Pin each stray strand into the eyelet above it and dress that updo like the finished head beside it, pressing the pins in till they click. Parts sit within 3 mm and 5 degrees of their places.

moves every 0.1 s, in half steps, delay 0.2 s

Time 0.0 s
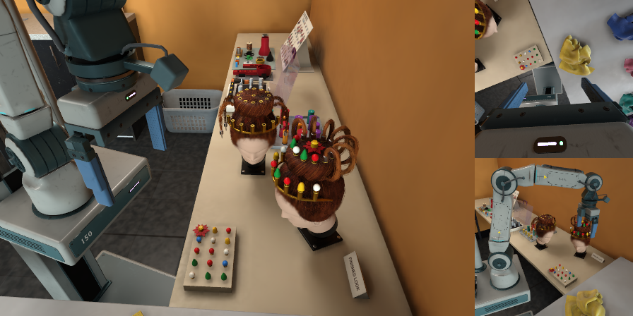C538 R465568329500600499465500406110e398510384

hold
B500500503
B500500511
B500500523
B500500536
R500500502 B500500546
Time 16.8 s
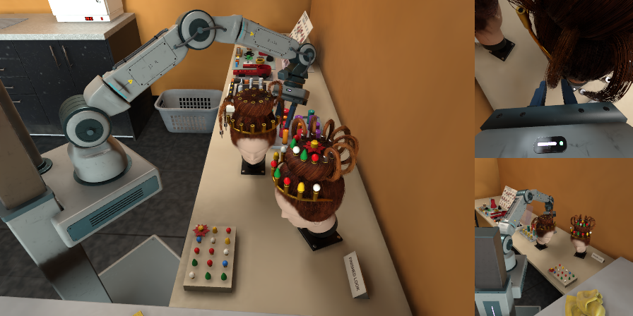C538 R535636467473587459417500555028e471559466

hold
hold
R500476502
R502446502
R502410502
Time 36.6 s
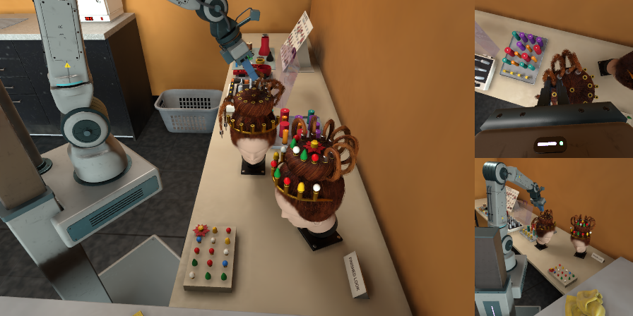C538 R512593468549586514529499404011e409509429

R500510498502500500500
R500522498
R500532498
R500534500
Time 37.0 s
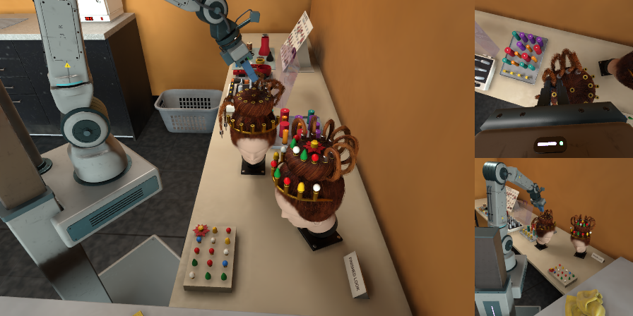C538 R512594467549586515529500404011e409509429

R500534500
R500526498
R500520498
hold
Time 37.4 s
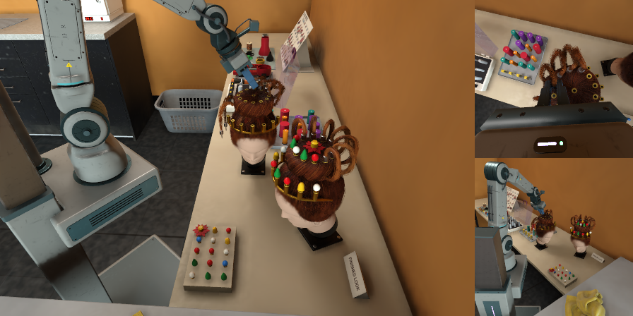C538 R512600468550585515529500404011e411509430

hold
R500508498
R500502498499500504510
R500502498498500502507
R500500498
hold
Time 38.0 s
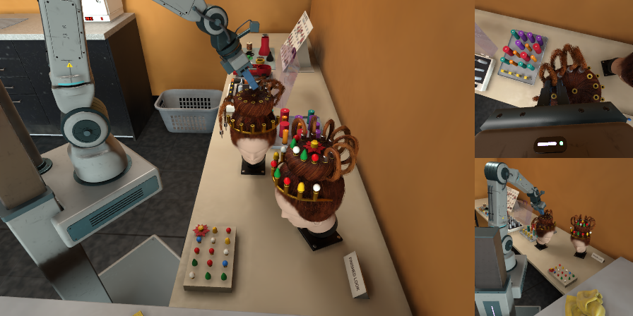C538 R512600467549586515529501404019e411509430

hold
hold
R489480498
R477462496500502500503
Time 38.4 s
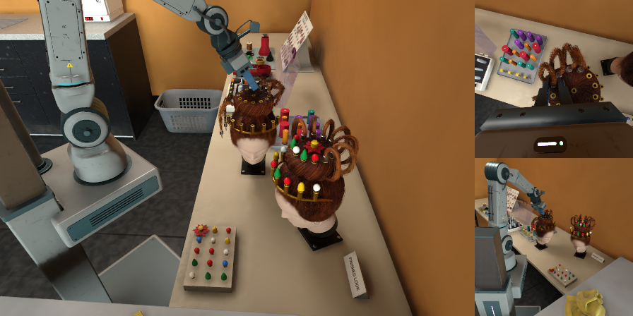C538 R512600467549586515529500404018e411509430

R465460498500508500500
R460474505500516500503
R455502524500528500500
R452528537500540502504
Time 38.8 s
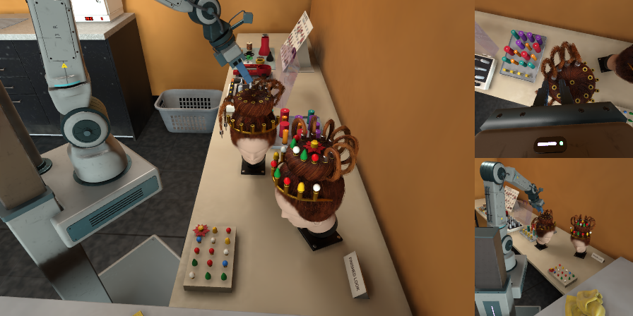C538 R507594467550586513525500403024e405509428

R457544544500552502500
R467546546500562500500
R475548545500568500500
R483548544500572500500
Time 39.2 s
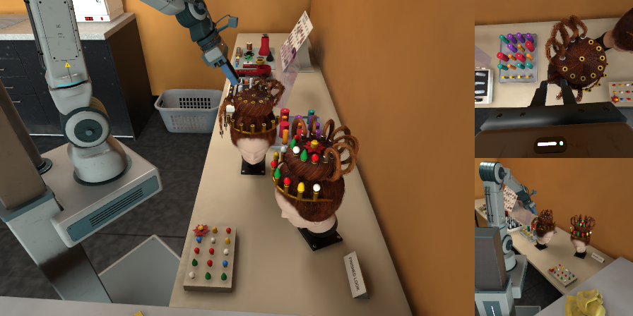C538 R496601476550586494487500401028e407509431

R489552541500574500500
R494558538502574500500
R503572528502572500500
R513588514500568500500e586554574
